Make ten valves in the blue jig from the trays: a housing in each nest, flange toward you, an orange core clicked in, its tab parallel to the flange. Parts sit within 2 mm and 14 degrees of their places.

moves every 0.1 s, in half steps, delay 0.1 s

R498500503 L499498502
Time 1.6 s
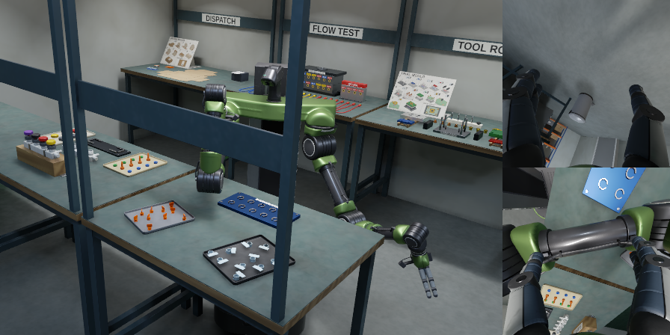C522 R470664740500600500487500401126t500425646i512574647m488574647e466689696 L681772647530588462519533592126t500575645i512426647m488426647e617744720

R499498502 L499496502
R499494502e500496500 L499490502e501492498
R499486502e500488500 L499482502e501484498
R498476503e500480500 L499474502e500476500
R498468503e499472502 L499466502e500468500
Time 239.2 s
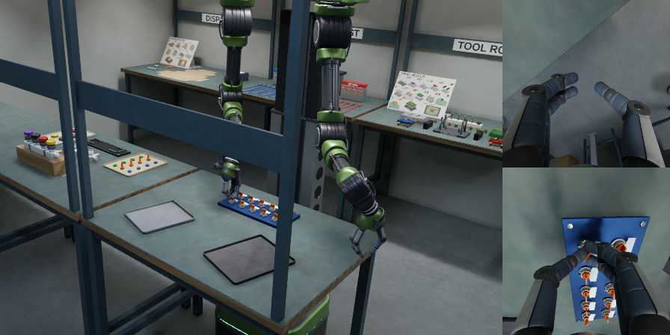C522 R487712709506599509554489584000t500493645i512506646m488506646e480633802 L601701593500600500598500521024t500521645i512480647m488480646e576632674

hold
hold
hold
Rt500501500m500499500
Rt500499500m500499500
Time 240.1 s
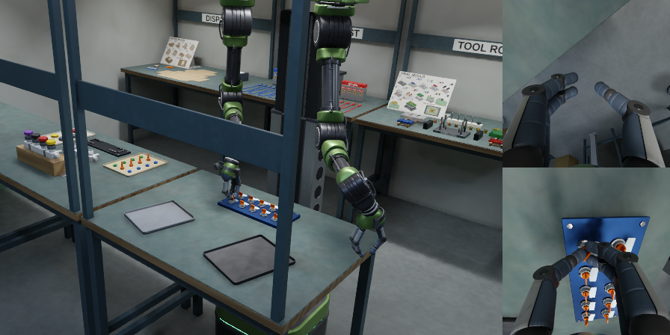C522 R487712709506599509554489584000t500491645i512507646m488507646e480633802 L601701593500600500598500521024t500521645i512480647m488480646e576632674

Rt500484500i500516500m500516500
Rt500478500i500522501m500522501
Rt500481500i500520501m500520501
hold
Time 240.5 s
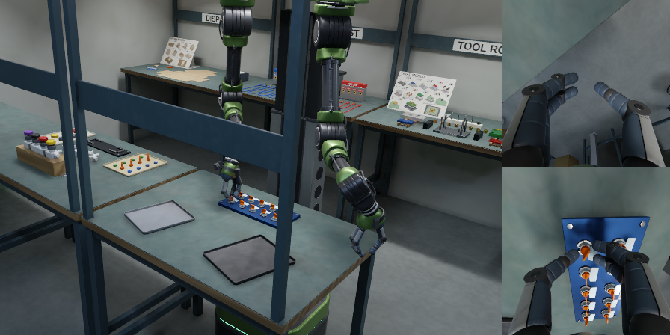C522 R487712709506599509554489584026t500477646i512521646m488521646e480633802 L601701593500600500598500521024t500521645i512480647m488480646e576632674

hold
hold
hold
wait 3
R500490503
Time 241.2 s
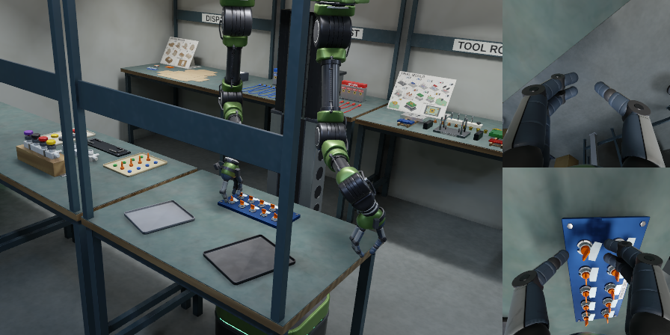C522 R487712709506599509554489584051t500465645i512534647m488533647e480633801 L601701593500600500598500521024t500521645i512480647m488480646e576632674

R500470503
R499458502499510502500
R498458503499530502500
R496466505496560499500
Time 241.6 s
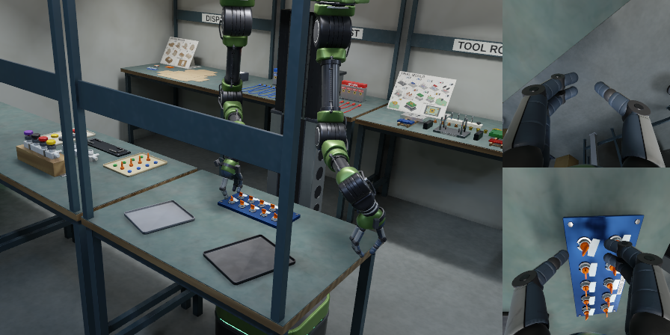C522 R487707709506599509556489582051t500465645i512534647m488533647e480632802 L601701593500600500598500521024t500521645i512480647m488480646e576632674

R496476509491590499500
R495482511485612497500
R493488510484622495500
R493492510482626494500
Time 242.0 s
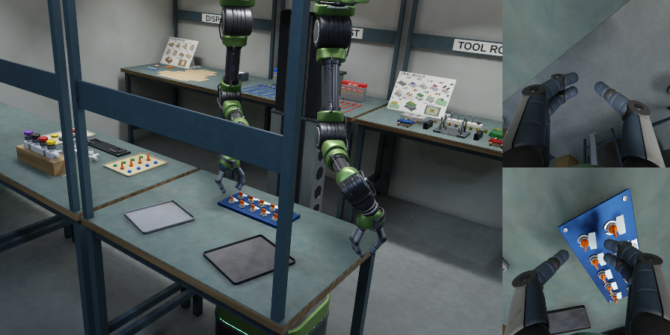C522 R486703710510599499589491545051t500465645i512534647m488533647e478633802 L601701593500600500598500521024t500521645i512480647m488480646e576632674

R493494507484628491500
R493494510484628488500
R494494508485628484500
R493496510484626481500
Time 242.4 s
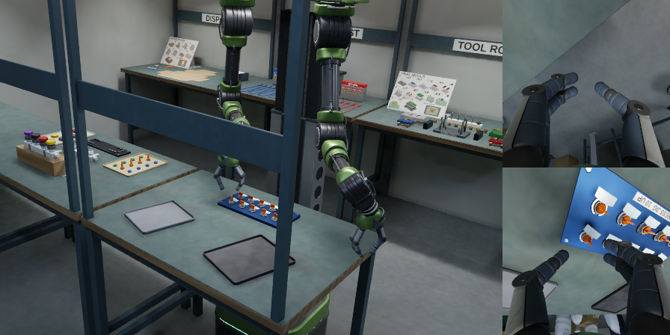C522 R485702711509598484598488483051t500465645i512534647m488533647e478633800 L601701593500600500598500521024t500521645i512480647m488480646e576632674

R493496510486626478500
R493496510486624475500
R493496510487624471500
R493496510488624469500
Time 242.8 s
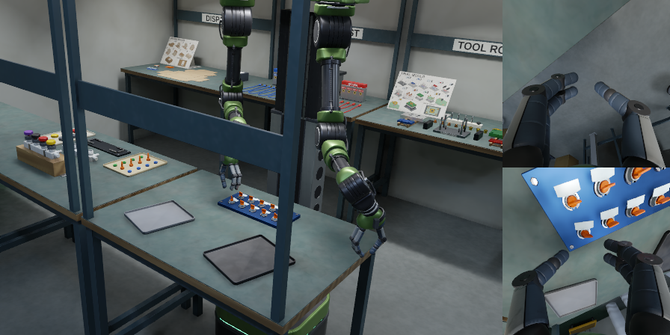C522 R484702712504595470560474425051t500465645i512534647m488533647e480633800 L601701593500600500598500521024t500521645i512480647m488480646e576632674

R494496508493622465500
R493498507500622466500
R494500505509622464500
R494502505515624466500
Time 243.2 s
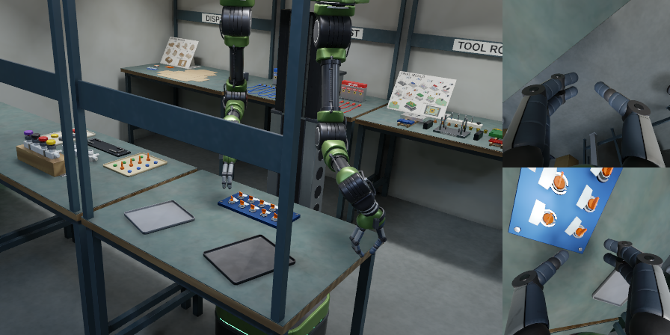C522 R483701713497594465482465408051t500465645i512534647m488533647e486633802 L601701593500600500598500521024t500521645i512480647m488480646e576632674

R494502505517624466500
R494504505518624469500
R494504508517624470500
R494504508516624475500
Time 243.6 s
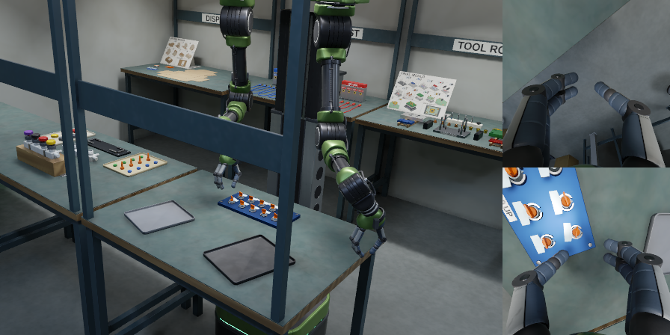C522 R482702713495597477420482442051t500465645i512534647m488533647e491633799 L601701593500600500598500521024t500521645i512480647m488480646e576632674

R494504508515626476500
R495506506514626481500
R494510505515626483500
R495516506515616486500
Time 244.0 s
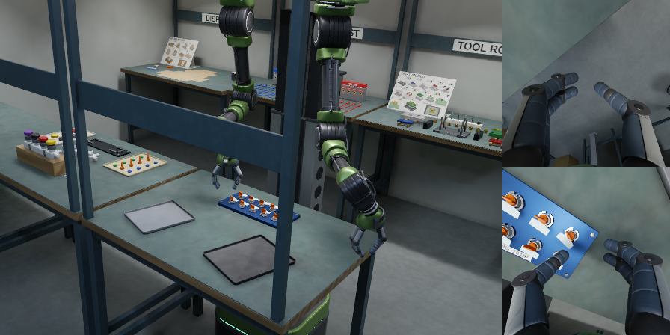C522 R481703714495599490401496509051t500465645i512534647m488533647e495632801 L601701593500600500598500521024t500521645i512480647m488480646e576632674

R496522505514596491500
R498520503512568494500
R499514504
R499506504503516500500
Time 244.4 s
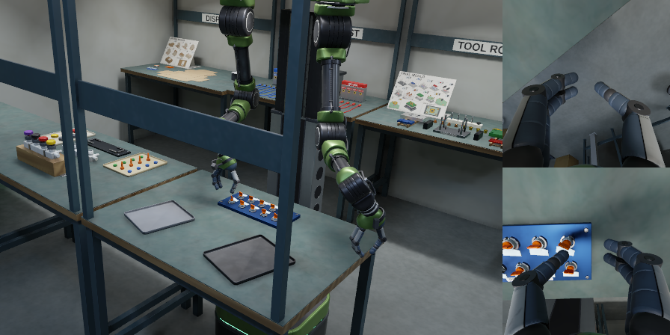C522 R480706715498600500419499558051t500465645i512534647m488533647e497631804 L601701593500600500598500521024t500521645i512480647m488480646e576632674

hold
hold
hold
R499504502
R500508500
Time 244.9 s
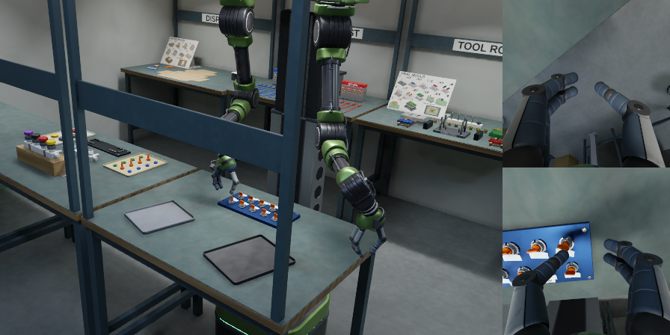C522 R480707715498600501421498561051t500465645i512534647m488533647e497631804 L601701593500600500598500521024t500521645i512480647m488480646e576632674

R500512500
R502514501
R499516504
R501518506
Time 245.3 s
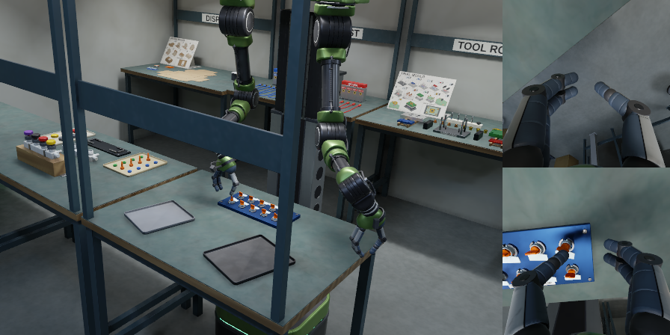C522 R480709715498600501421498561051t500465645i512534647m488533647e497631804 L601701593500600500598500521024t500521645i512480647m488480646e576632674

R500522507
R500526510
R499534514
R498538516
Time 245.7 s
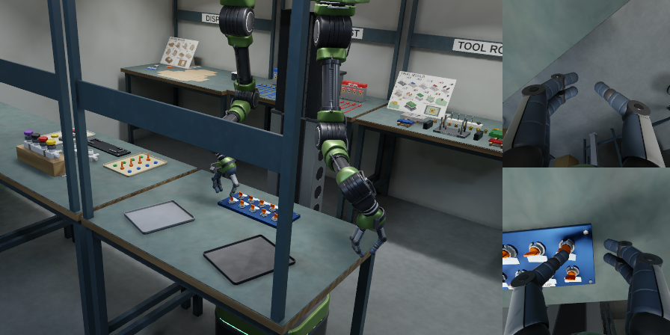C522 R480710715499600499421500561051t500466644i512534647m488533647e497631803 L601701593500600500598500521024t500521645i512480647m488480646e576632674

R498538516t500498502
Rt500498503
R498532513
Rt500497504
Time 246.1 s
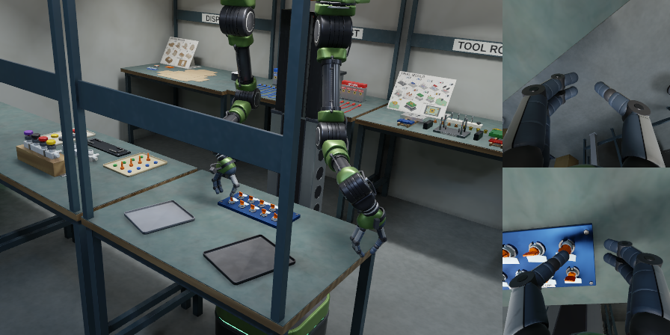C522 R480711715501600497421503561050t500466643i512534647m488533647e498631803 L602701593500600500598500521024t500521645i512480647m488480646e576632674

hold
hold
R499520509t500496504
R498506506
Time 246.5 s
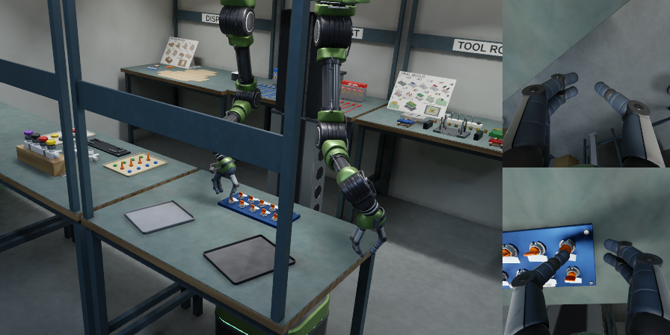C522 R480711715501600496421503561050t500466644i512534647m488533647e499631803 L602701593500600500598500521024t500521645i512480647m488480646e576632674

R498494503
R500484503t500495503
R508480513t500496501
R520478527t500498500
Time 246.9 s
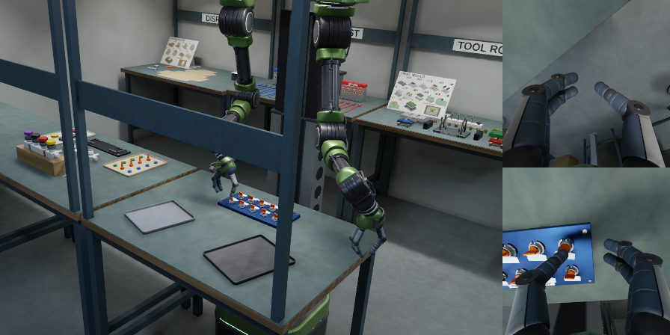C522 R480709715500600500421500561054t500463648i512534647m488533647e498631804 L601701593500600500598500521024t500521645i512480647m488480646e576632674

R533484546t500502498
R540492557t500503498
R539500555t500503498
R535506547
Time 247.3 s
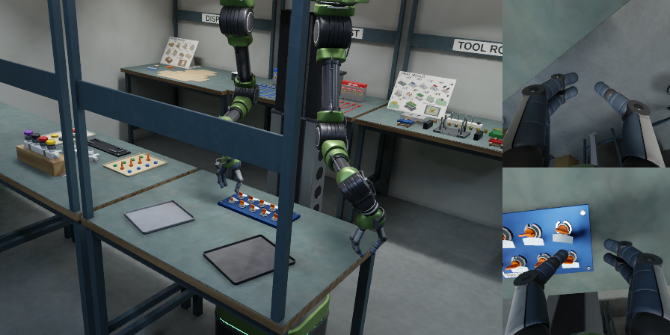C522 R484707721498600501421498561053t500464647i512534647m488533647e497628811 L601701593500600500598500521024t500521645i512480647m488480646e576632674

R522512531
R510516517
R503520507
R501520506
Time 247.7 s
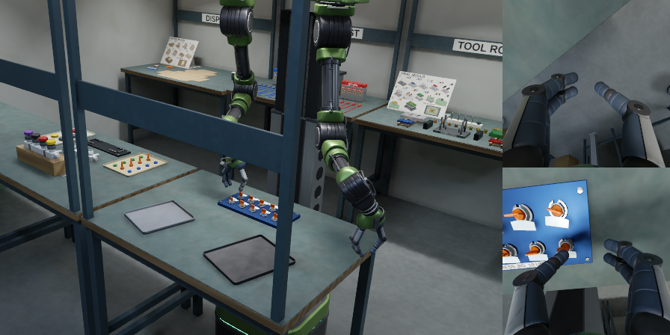C522 R489709727498600501421498561051t500465646i512534647m488533647e496625817 L601701593500600500598500521024t500521645i512480647m488480646e576632674

R501522506
R500528510t500499500
R499534512
R497540515t500498501
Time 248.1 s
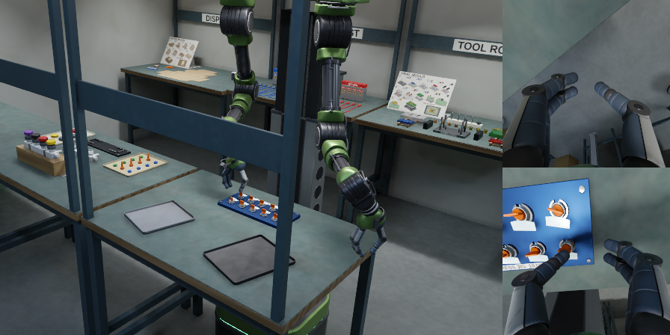C522 R489710727500600499421500561050t500467644i512534647m488533647e496625817 L601701593500600500598500521024t500521645i512480647m488480646e576632674

R497540515t500497502
hold
Rt500496503
Rt500495504
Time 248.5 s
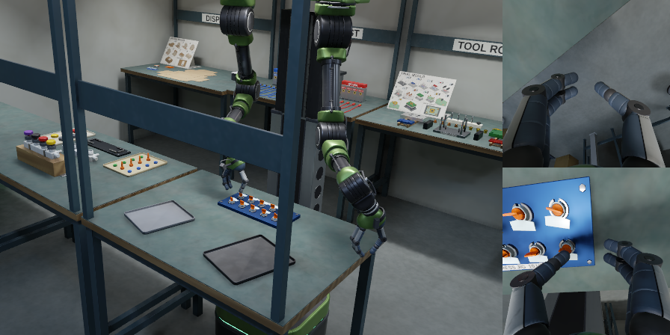C522 R489711727501600497421503561049t500467643i512534647m488533647e498625816 L602701593500600500598500521024t500521645i512480647m488480646e576632674

hold
Rt500494504
R496526512
R497514508t500493504
R496500505t500493504
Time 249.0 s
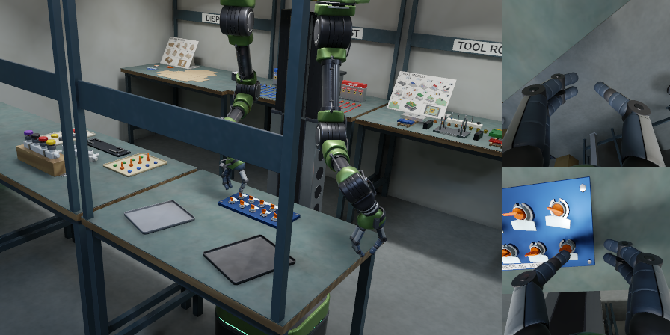C522 R490711727501600496421503561049t500467644i512534647m488533647e499625816 L601701593500600500598500521024t500521645i512480647m488480646e576632674

R499488502t500493504
R505482496t500493502
R517480487
R532482476t500501498
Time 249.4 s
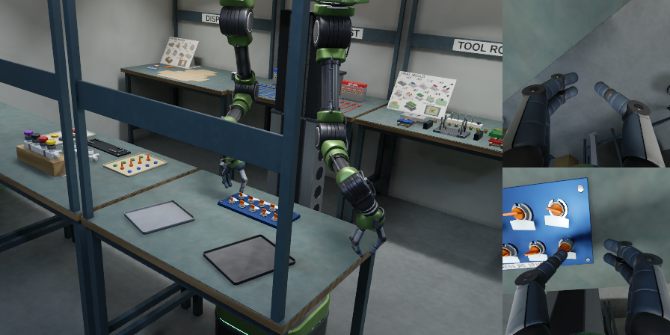C522 R489709727500600499421500561054t500462648i512534647m488533647e496625817 L601701593500600500598500521024t500521645i512480647m488480646e576632674

R545488466t500504498
R549496464t500505498
R546504467
R535508476
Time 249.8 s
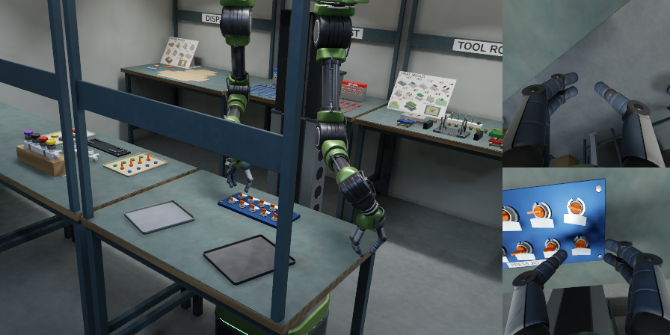C522 R495707722498600501421498561053t500463647i512534647m488533647e487627815 L601701593500600500598500521024t500521645i512480647m488480646e576632674

R521514488
R510518497
R503520502
R498520506
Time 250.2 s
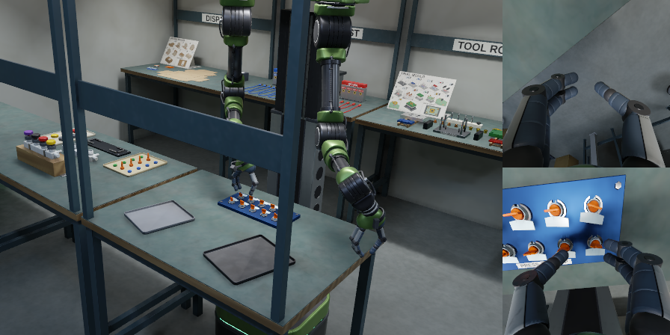C522 R500709718498600501421498561052t500465646i512534647m488533647e482629812 L601701593500600500598500521024t500521645i512480647m488480646e576632674

R497526510
R495532514t500499500
R494540515
R493542517
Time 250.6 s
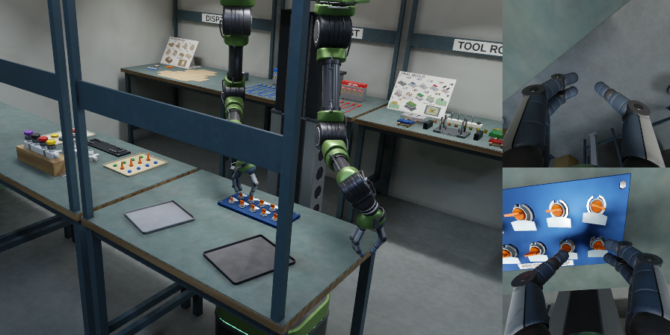C522 R500710718500600499421501561051t500465645i512534647m488533647e483629812 L601701593500600500598500521024t500521645i512480647m488480646e576632674

hold
hold
Rt500499503
Rt500499504
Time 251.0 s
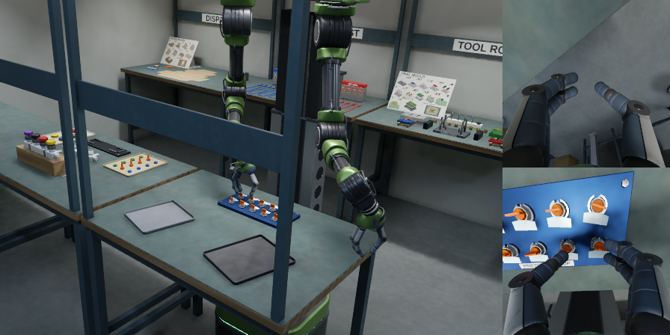C522 R500711718502600496421504561051t500465643i512534647m488533647e484628813 L602701593500600500598500521024t500521645i512480647m488480646e576632674

hold
hold
R493540517t500499504
R493544517
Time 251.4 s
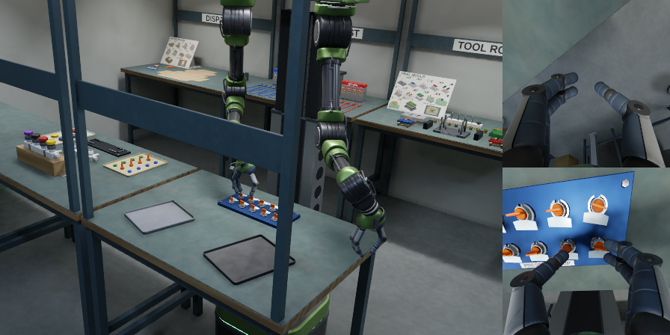C522 R500710718503600496421505561051t500465644i512534647m488533647e484628813 L601701593500600500598500521024t500521645i512480647m488480646e576632674

hold
Rt500498504
hold
hold
R492534514
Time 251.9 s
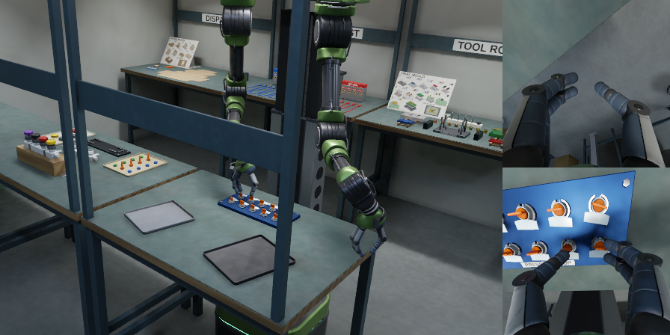C522 R501710718503600495421506561050t500466645i512534647m488533647e484628813 L601701593500600500598500521024t500521645i512480647m488480646e576632674

R493522510t500497503
R494514508t500497503
R496506505
R498498503t500497502
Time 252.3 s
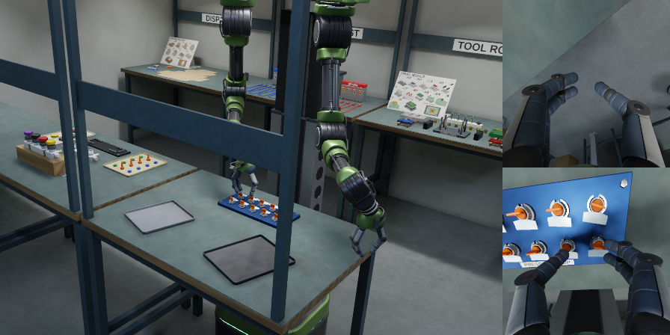C522 R500710718502600497421504562051t500465647i512534647m488533647e484628813 L601701593500600500598500521024t500521645i512480647m488480646e576632674

R498490503t500498501
R498486503t500498500
R499484502t500499499
R499488502t500501498
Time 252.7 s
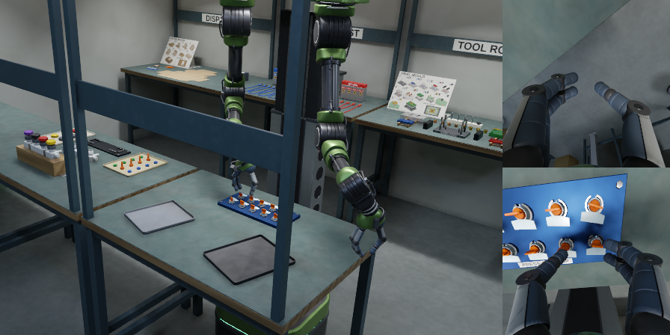C522 R500708719499600500421499561053t500463648i512534647m488533647e482629812 L601701593500600500598500521024t500521645i512480647m488480646e576632674

Rt500502498
R498502503t500502498
R498506503
R499512502
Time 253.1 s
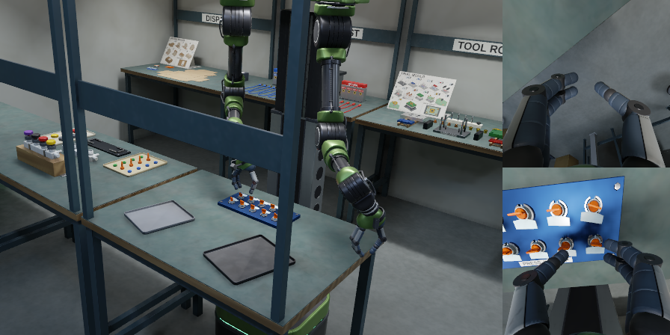C522 R500707719498600501421498561052t500465646i512534647m488533647e482629812 L601701593500600500598500521024t500521645i512480647m488480646e576632674

R500516503
R500520503
R499520504
R500522507
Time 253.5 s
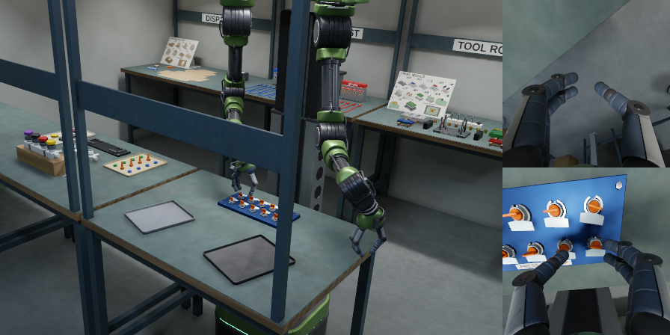C522 R500709719498600501421498561051t500465646i512534647m488533647e482629812 L601701593500600500598500521024t500521645i512480647m488480646e576632674

R496528512
R495534514t500498501
R494540515
R493540517t500497502
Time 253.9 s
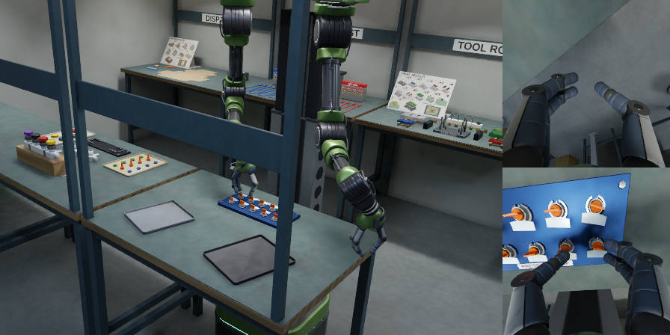C522 R500710718500600498421501561049t500467644i512534647m488533647e483628812 L601701593500600500598500521024t500521645i512480647m488480646e576632674

Rt500496503
hold
Rt500495504
R495532514t500495504
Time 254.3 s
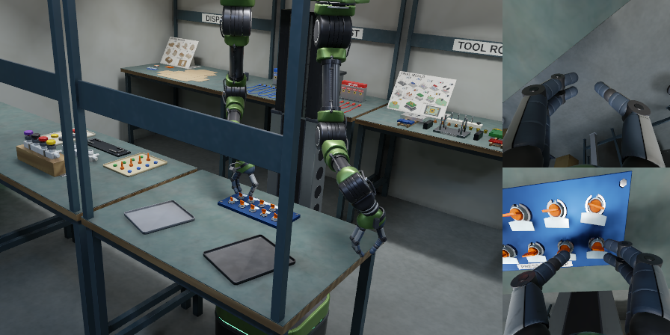C522 R500711719502600497421503561049t500467644i512534647m488533647e484628813 L601701593500600500598500521024t500521645i512480647m488480646e576632674

Rt500494504
R496526512
R497514508t500493504
R499502504
R499488502t500493503
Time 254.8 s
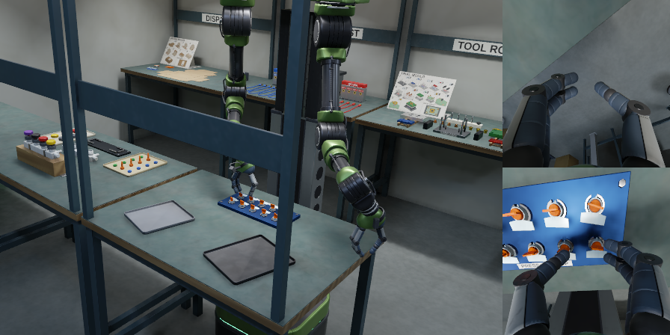C522 R500710719501600497421503562050t500466646i512534647m488533647e484628813 L601701593500600500598500521024t500521645i512480647m488480646e576632674

R496482492
R487478481t500495500
R476482465t500502498
R462490453t500504498
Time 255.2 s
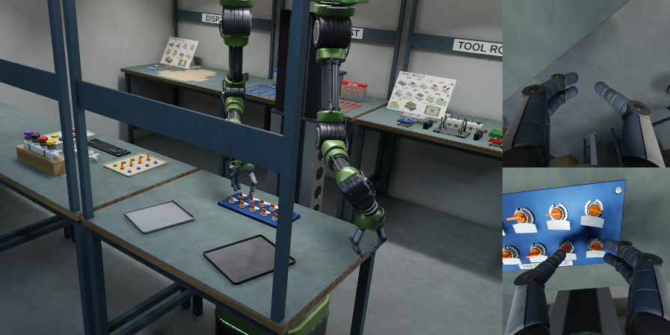C522 R499708718499600500421499561056t500460648i512534647m488533647e483629811 L601701593500600500598500521024t500521645i512480647m488480646e576632674

R459498448t500504498
R462502450
R470508463t500501499
R482512480
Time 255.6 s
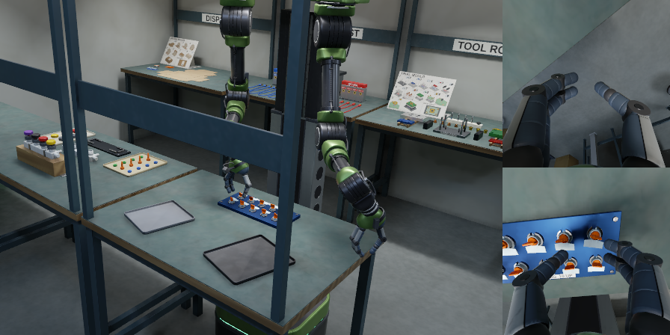C522 R493707709498600501421498561052t500464646i512534647m488533647e487632804 L601701593500600500598500521024t500521645i512480647m488480646e576632674

R494518495
R498520503
R500522507
R499524509
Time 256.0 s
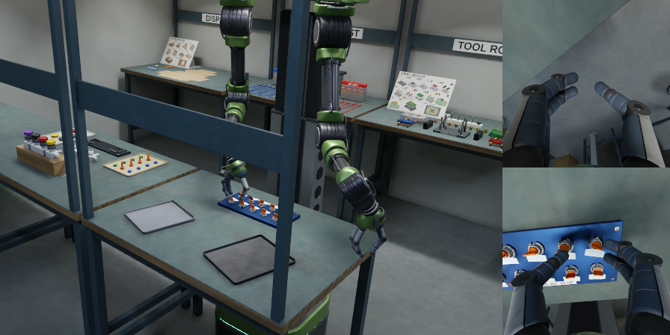C522 R491709706499600501421499561051t500465645i512534647m488533647e488633800 L601701593500600500598500521024t500521645i512480647m488480646e576632674

R498532513
R497536515
R497538515
hold
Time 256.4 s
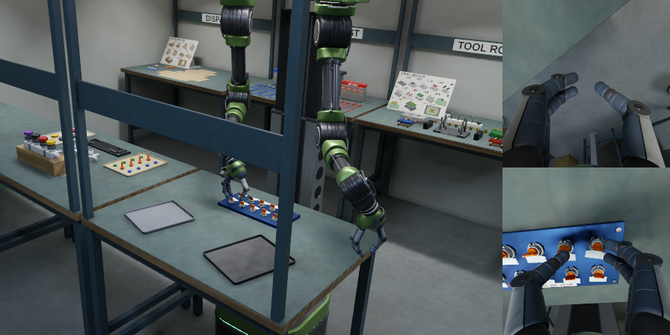C522 R491711707500600498421501561050t500467644i512534647m488533647e489633801 L601701593500600500598500521024t500521645i512480647m488480646e576632674

Rt500497503
hold
Rt500496504
hold
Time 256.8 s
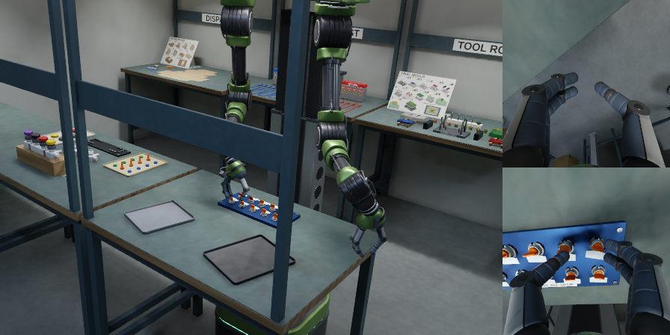C522 R491711707501600497421503561050t500467643i512534647m488533647e489633801 L602701593500600500598500521024t500521645i512480647m488480646e576632674

R498532513
R497520510t500496504
R498506506t500495504
R500494503
R503484500
